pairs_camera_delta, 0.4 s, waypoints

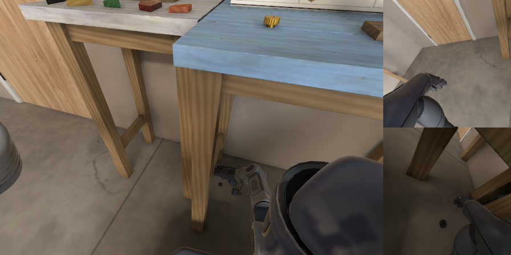R 173 297 934, 3 71 70, -75 -45 49, 96, tips 16 -36 106, 21 130 107, 4 131 109, -12 131 104, -31 125 83. L -537 191 240, 0 73 68, 53 58 -62, 96, tips 15 12 123, 21 -106 124, 4 -106 125, -13 -107 122, -28 -104 102. Base. Camera 882, 0 -73 -68

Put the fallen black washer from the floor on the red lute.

R: position x=-20 y=-20 z=+6 rotation rx=-1.4 ry=+0.0 rz=+2.6 thumb thumb_x=+0 thumb_y=+0 thumb_z=+1 index index_x=+0 index_y=-1 index_z=+0 middle middle_x=+0 middle_y=-1 middle_z=-1 ring ring_x=+0 ring_y=+0 ring_z=+0 little little_x=+0 little_y=+0 little_z=+1 | L: position x=+0 y=+0 z=+0 | base forward=+0 left=+0 turn_left=+0.0
